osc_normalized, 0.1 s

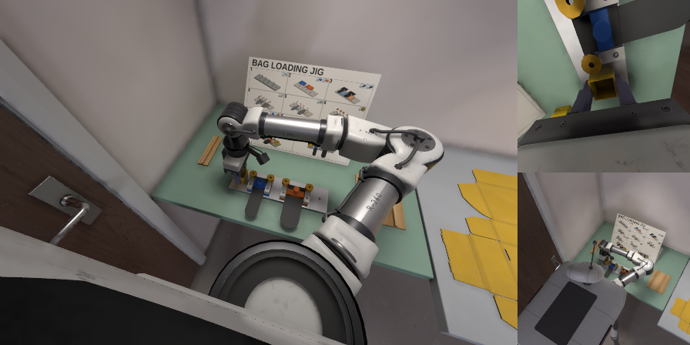R 579 179 856, 0 1 -100, -100 3 0, 39. Base. Camera 240 20 1371, 57 16 -81, 27 -96 0

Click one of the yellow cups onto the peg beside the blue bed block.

[0.000, 0.001, -0.018, 0.000, 0.000, 0.000, 0.47, 0.000, 0.000, 0.000]
